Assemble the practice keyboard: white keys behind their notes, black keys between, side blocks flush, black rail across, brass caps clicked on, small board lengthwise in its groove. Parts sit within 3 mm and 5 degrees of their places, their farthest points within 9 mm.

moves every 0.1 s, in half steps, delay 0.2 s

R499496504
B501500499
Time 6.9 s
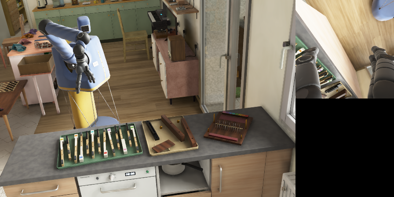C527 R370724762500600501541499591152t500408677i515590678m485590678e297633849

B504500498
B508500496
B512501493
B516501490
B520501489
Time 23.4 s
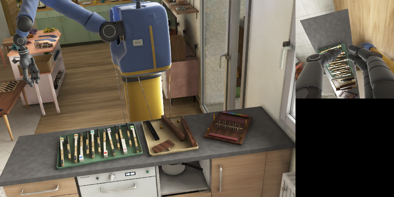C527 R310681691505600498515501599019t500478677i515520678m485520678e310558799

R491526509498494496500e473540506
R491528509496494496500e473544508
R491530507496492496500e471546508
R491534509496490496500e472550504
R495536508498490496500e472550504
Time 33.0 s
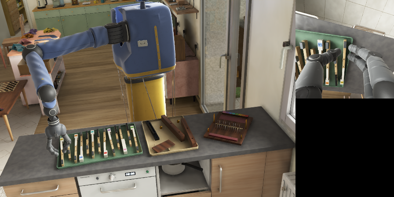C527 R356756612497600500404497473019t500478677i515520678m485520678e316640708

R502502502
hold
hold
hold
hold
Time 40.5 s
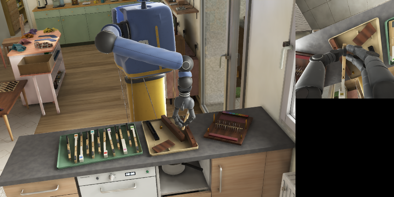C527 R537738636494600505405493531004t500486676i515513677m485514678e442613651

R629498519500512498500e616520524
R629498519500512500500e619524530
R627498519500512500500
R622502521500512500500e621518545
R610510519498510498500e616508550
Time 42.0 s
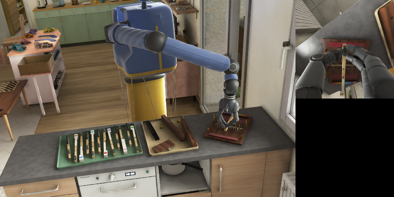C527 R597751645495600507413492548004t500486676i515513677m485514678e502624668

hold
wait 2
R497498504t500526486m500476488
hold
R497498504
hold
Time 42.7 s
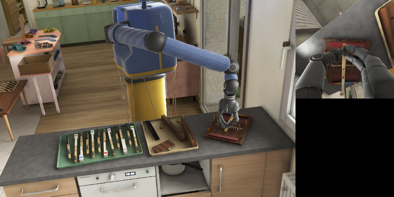C527 R597751645495600507413492548004t500486676i515513677m485514678e502624668

hold
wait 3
R507498505
R515498506498502500500
R517502506
R513506506
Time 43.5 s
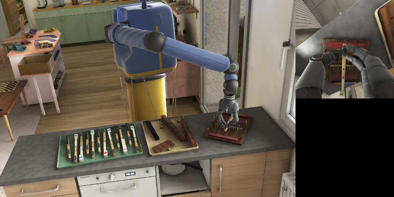C527 R597751645495600507413492548004t500486676i515513677m485513678e502625668

R505506505
R502504502
hold
hold
hold
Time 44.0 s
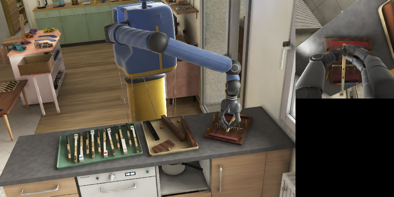C527 R600753645495600506413493549004t500486676i515513677m485513678e505626669

hold
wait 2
R499502506496498501500
R501506508489498505500
R503508508489500507500
R503506506491500505500
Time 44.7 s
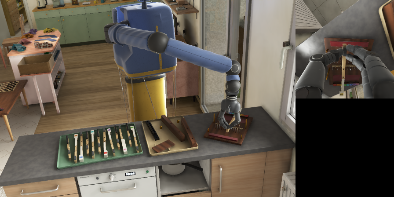C527 R600754646494600504413493548004t500486676i515513677m485513678e505626669

R501510504494500503500
R500516502
R498520502502500498500
R498520502
R496522499504500497500
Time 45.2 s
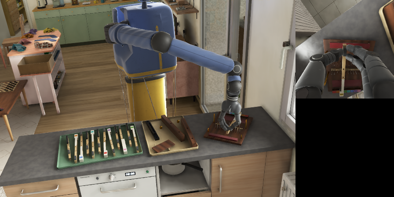C527 R600757646491600498413493549004t500486676i515513677m485513678e510627672

R498522500504500497500
R498516500504500497500
R498512502504500497500
R498508502
R500502502
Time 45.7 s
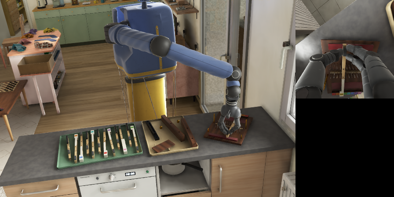C527 R600763646493600502413493549004t500486676i515513677m485513678e508632671

hold
hold
Rt500514494i500489496m500487495
Rt500499500i500499500m500499500
Rt500499500i500501500m500501500
Rt500498500i500503500m500503500
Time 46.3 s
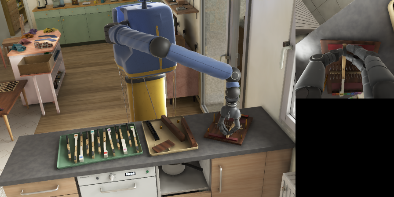C527 R600764646494600503413493549005t500486676i515513678m485514678e507633670

Rt500498499i500503499m500503499
hold
Ri500501500
Rt500499500i500501500m500501500
Rt500499501i500501501
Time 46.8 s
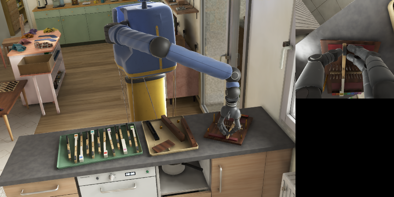C527 R600764646494600503413493549012t500482676i515516677m485517677e507633670

Rt500499501i500501501m500501501
hold
Rt500499500
hold
R500490502
R500478502
R498458502
R494440503
R472434500500496500500t500498500i500502500m500501500
R434446495500490500500
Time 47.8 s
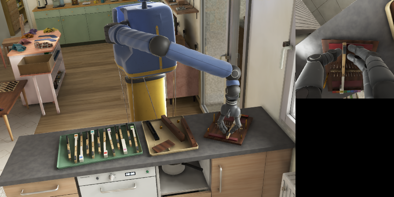C527 R600760646494600503413494548015t500480676i515518678m485519678e507630670

R400466491500486500500t500499500
R379486488502484500500m500501500e395464456
R370498489502484500500
R368502488502482500500
R370502489502482500500
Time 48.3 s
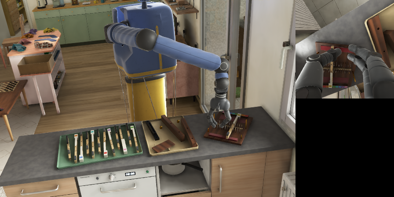C527 R581749644494600501409494540018t500478677i515520678m485519678e487618661

R374502491500482500500
R372502491500482500500
R374502489502482500500e393484486
R373502487502482500500e394480492
R372502489500482500500
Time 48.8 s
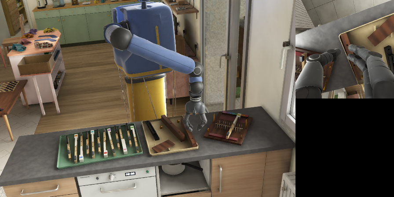C527 R546750640495600500403495524019t500478677i515520678m485520678e455611653

R374502489500484500500
R374502489500484500500
R374502489500482500500e394488510
R374502489500482502500e397486514
R372500489500482502500e392488520
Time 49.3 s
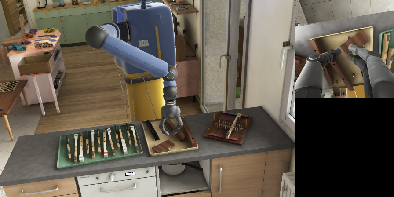C527 R515751636496600500401496510019t500478677i515520678m485520678e423607652

R372502491502482500500e390496524
R378502490502484500500e384518525
R386508489500484500500e372554525
R411520490500488500500e384586521
R438538496500492502500e422590512
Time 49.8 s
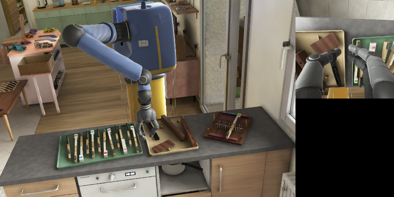C527 R480752633497600500400497493019t500478677i515520678m485520678e393605658

R470546500e467564502
R494538501
R504522501
R504512503e492528499
R499506504e490526501
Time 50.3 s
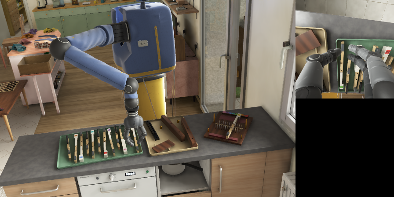C527 R462762631497600500401497485019t500479677i515520678m485520678e376621661

Re494516501
hold
hold
hold
hold
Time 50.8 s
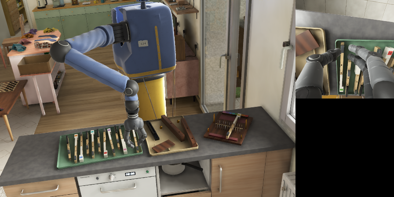C527 R462765631497600500401497485019t500479677i515520678m485520678e375625661

hold
R504498503
hold
R504496503
hold
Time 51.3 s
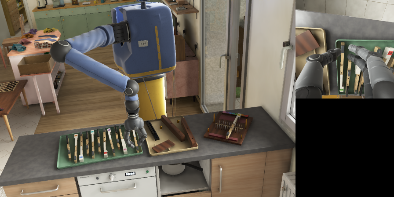C527 R462764631497600500401497485019t500479677i515520678m485520678e375625661

hold
R505506505
R509514505
R508520503
R506522503
R502518502
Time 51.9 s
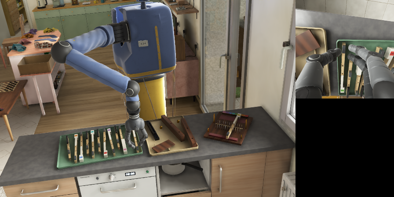C527 R463766631497600500401497485019t500479677i515520678m485520678e376626660

R502512502
R501506504
hold
hold
Rt500504500i500495500m500495500
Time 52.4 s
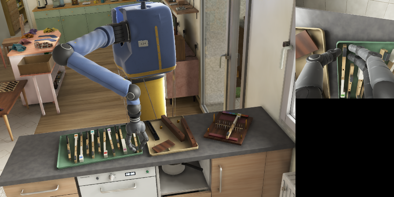C527 R464771631497600500401497485019t500479677i515520678m485520678e377629659

Rt500505500i500494500m500494500
Rt500505500i500494500m500494500
Rt500505500i500494500m500494500
Rt500501500i500494500m500494500
Rt500505498i500495498m500495498
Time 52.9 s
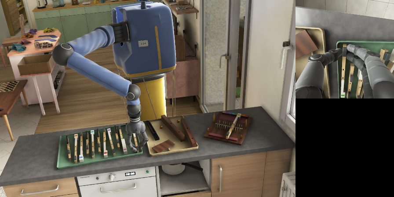C527 R464771631497600500401497485011t500482677i515516678m485516679e377629659

Rt500516492i500488494m500488494
Rt500527486i500481490m500481490
R502496502t500529484i500479489m500479489
R502484502t500528485m500478489
R502470502
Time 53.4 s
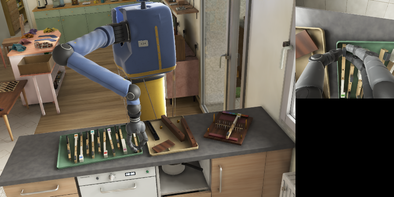C527 R464771631497600500401497485005t500484676i515512678m485512678e377629659

R502454502
R502444502i500479490
R502444502e493466507
R502456502e495472505
R502476502e498492502
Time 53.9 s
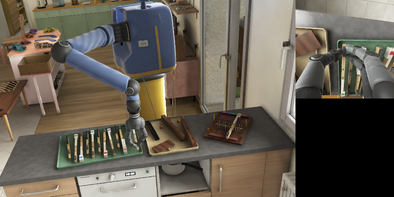C527 R464763631497600499401497485004t500485676i515512678m485512678e375625660

R502490502
R500498502
hold
hold
hold
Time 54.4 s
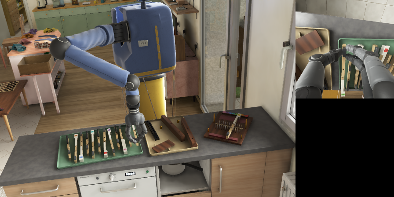C527 R464757631497600499401497485004t500485676i515512678m485512678e375621661

R502482502
R502466502500498500500
R502444502
R507430505500500500500
R535422509500506500500e518460500
R567430509502510502500e552462485
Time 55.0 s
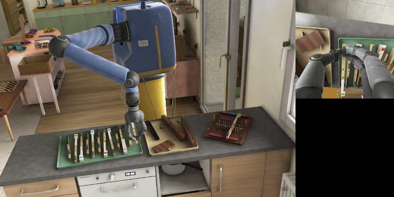C527 R463751631497600499401497484004t500485676i515512678m485512678e373618662

R603456512502514502500e587480469
R625484515502516502500e604498462
R633498518502518502500e616508461
R633496518502518500500e615510467
R631498520502518500500e615514473
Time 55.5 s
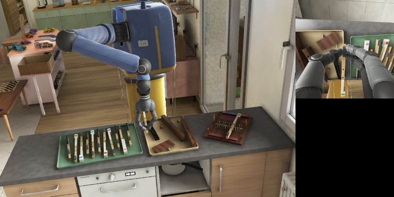C527 R483738633496600500400496494004t500485676i515512678m485512678e390610658

R629496517500518500500e614512479
R631496520500520500500
R633496518502520500500
R633498518502518500500
R631498518500518500500
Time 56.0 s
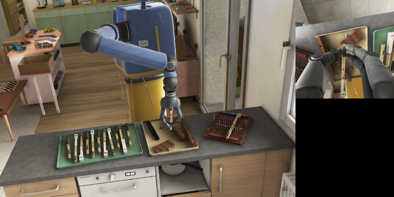C527 R518738637495600502401495512004t500485676i515512678m485512678e422612651

R627498517500518500500e618504510
R625496517500518498500e624482521
R629494517500518498500e626492525
R629496517500518500500e622514526
R631500518500518500500
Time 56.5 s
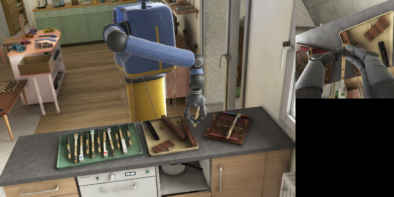C527 R553738641495600504404494529004t500485676i515512678m485512678e456613653

R629500515500518498500
R619510516500516498500e619512546
R603526516500514500500e612516549
R567542511498510500500e576536532
R529558506e533550510
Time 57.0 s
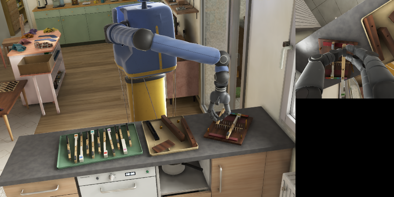C527 R584738645496600506410493543004t500485676i515512678m485512678e489617662

R504552499e514542502
R498538500
R498520502
R497510504
hold
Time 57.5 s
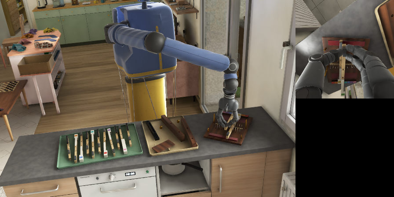C527 R597752647495600506413493548004t500485676i515512678m485512678e501626667

R499500504500500498500
hold
hold
R500498502
hold
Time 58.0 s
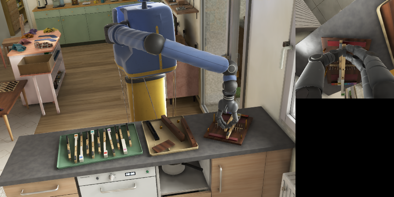C527 R597753647496600506412494548004t500485676i515512678m485512678e500627666

hold
R497498504
hold
hold
hold
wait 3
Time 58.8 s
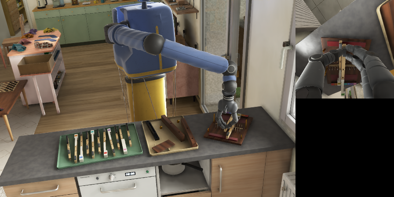C527 R596753647496600506412494548004t500485676i515512678m485512678e500627666

R501502506494500501500
R501506510489500505500
R502508512489500505500
R503508510490500503500
R501510506
R499512504
R500514502
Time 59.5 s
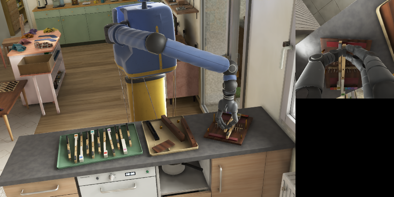C527 R597756648494600499413495548004t500485676i515512678m485512678e502626668

R499516504498502502500
R501514504
R503510504496500503500
hold
hold
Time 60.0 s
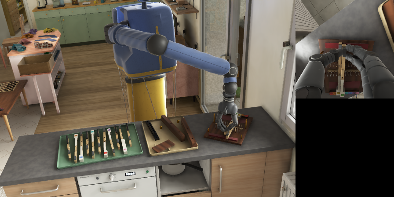C527 R597760648493600497413495549004t500485676i515512678m485512678e504629668

hold
R498498502t500521490i500484493m500483492
Rt500507497i500494498m500494498
Rt500499500i500501500m500501500
Rt500498500i500502500m500502500
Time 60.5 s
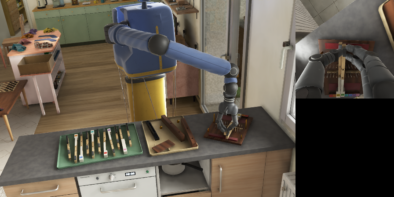C527 R597761649492600495413495549004t500485676i515512678m485512678e506629669

Rt500497500i500503500m500503500
hold
hold
Rt500501500i500503500m500503500
Rt500500501
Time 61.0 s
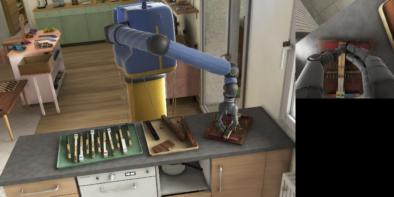C527 R597761649492600495413495549012t500481676i515515678m485516678e506629669

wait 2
R499484504
R497468504t500498500i500502500m500502500
R488450500
R470442500500498500500
R434454495500494500500
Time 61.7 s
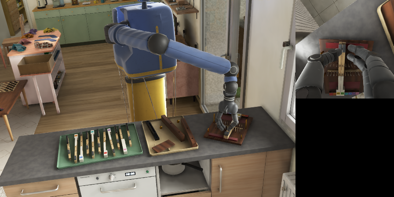C527 R597758648492600495413495549015t500480677i515518678m485518678e505627669

R400478491502490500500
R379492488502488498500e389474453
R369498486502488498500e381476456
R366502488502488500500e380482462
R370502489504488501500e383488468
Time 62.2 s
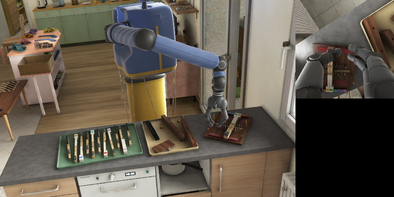C527 R578749646493600494410496543018t500479677i515520678m485520678e485617660

R372500491504486501500e382486474
R370500489502486500500e384486480
R370500489502488500500e383488486
R371500487502488500500e382490492
R372502489502488500500e387494497
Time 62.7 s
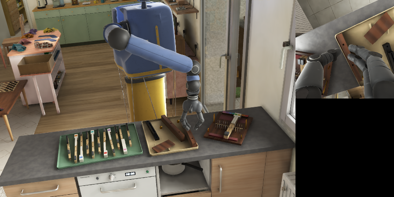C527 R542750642494600495405496532018t500479677i515520678m485520678e452611652

R372500489502488500500e385492503
R373500487502488500500e384490509
R374500489502486500500
R372500489502486502500
R371500487502488502500
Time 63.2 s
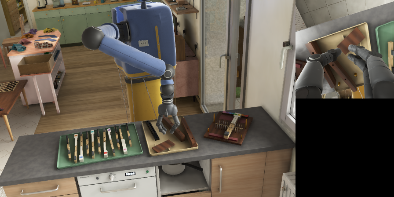C527 R507751638496600496402497521018t500479677i515520678m485520678e419607652

R373502487502488500500e387498529
R370502489502488500500
R374498489502488500500
R372500489502488502500e393502542
R371500487500486502500e397504547
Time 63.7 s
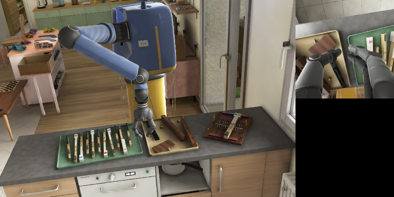C527 R472752634497600497400497509018t500479677i515520678m485520678e387606660

R375500487500486502500e403504549
R371500487502488502500e402508553
R373500487502488500500e408510556
R373500487502488500500e414512557
R375500487500488502500e420516558
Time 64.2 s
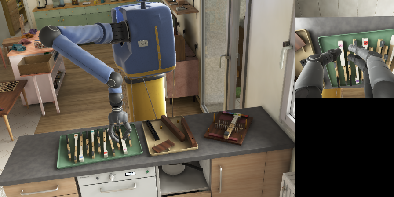C527 R437753631497600498400497496018t500479677i515520678m485520678e359606673

R383504488500488502500e413548559
R394510490500490502500e416574557
R422528494500494502500e440582538
R454544496500496502500e465576520
R482542500e483564506
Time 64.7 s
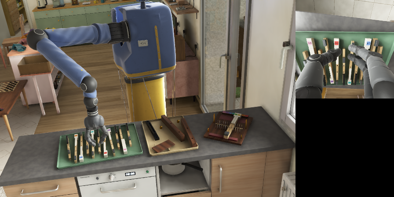C527 R404754627498600499401497485018t500479677i515520678m485520678e334615690

R498532502e492548501
R501518504e496536501
R502508502e498526500
Re498518502
R502498502
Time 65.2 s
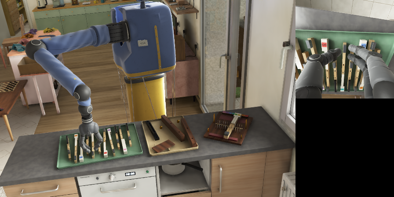C527 R398764626497600499401497483018t500479677i515520678m485520678e329630693

R501500504
hold
hold
hold
R504496503
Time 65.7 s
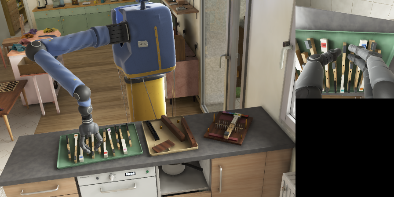C527 R398765626497600499401497483018t500479677i515520678m485520678e328632693

hold
hold
R502496502
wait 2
R502510502
R500524502t500497500i500503500m500503500
R500526502
R502520502i500503500
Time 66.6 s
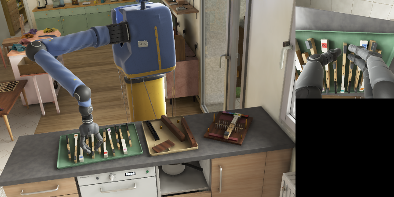C527 R398766626497600499401497483018t500479677i515520678m485520678e329632693

hold
R501500504
hold
R500496502t500503500i500497500m500497500
R500494502t500506498i500496499m500495499
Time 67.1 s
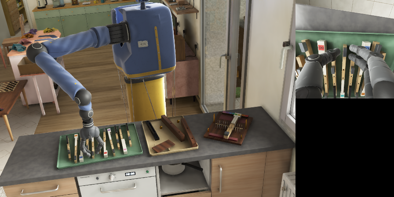C527 R398771626497600499401497483024t500476677i515523678m485523678e330634692

R502492502t500502500i500497500m500498500
R502494502m500499500
R502498502
R501502504
hold
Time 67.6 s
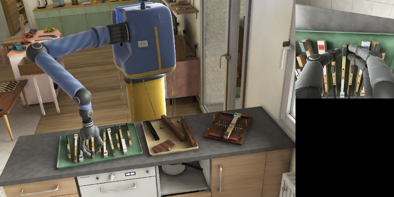C527 R398770626497600499401497483018t500479676i515520678m485520678e329634692

R502498502
Rt500505500i500496500m500496500
R502498502i500495500m500495500
Rt500506500i500495500m500495500
Rt500506500i500495500m500495500
